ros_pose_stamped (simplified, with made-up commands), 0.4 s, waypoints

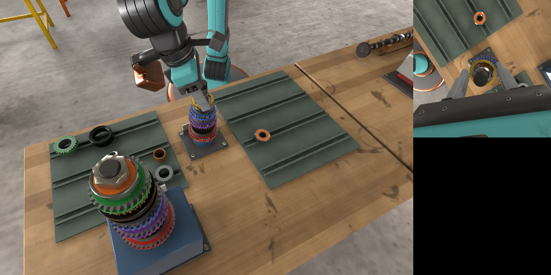R 649 -292 180, 10 37 -92, 96 -26 0, 55. Camera 1014 -424 559, -54 21 -82, 34 94 1
pose: {position: {x: 0.6485, y: -0.2915, z: 0.1796}, orientation: {x: -0.779, y: -0.596, z: -0.156, w: 0.118}}
gripper: {position: 0.0551}

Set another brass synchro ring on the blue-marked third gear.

pose: {position: {x: 0.6489, y: -0.2909, z: 0.1599}, orientation: {x: -0.779, y: -0.596, z: -0.156, w: 0.119}}
gripper: {position: 0.0506}
